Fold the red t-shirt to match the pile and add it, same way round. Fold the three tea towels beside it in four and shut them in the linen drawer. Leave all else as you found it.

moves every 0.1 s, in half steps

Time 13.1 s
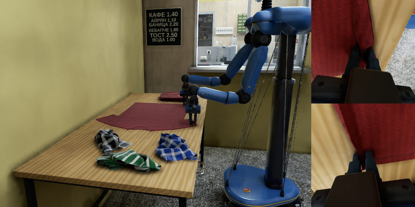C514 R565638773500600500403500523014e642579754 L563638646501600500597500477020e641590640

hold
R504504499500500498497 L502504500500500500497
hold
R502506500500500498497 L500504502500500500497
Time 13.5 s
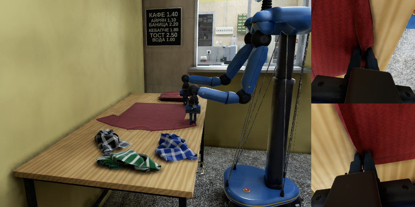C514 R565638773499600500403499523010e643580754 L563638646500600500597500477015e642590640

hold
L502504500500500498497
hold
L500504500500500500497
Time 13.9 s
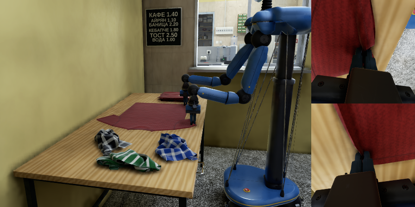C514 R565638773500600500403500523006e642580754 L563638646500600500597500477009e642590640

hold
hold
hold
hold
R502504500
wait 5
L502502500
hold
hold
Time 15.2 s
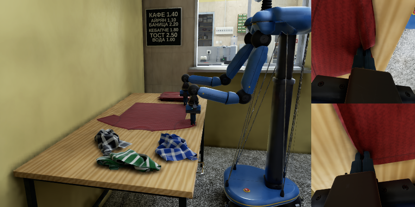C514 R565638773500600500403500523006e642580754 L563638646500600500597500477004e642590640

R506494499500500500497 L506492499500500500497
R514486497 L512482497
R525482494 L523476495
R537484491500500500504 L537476491500500500504
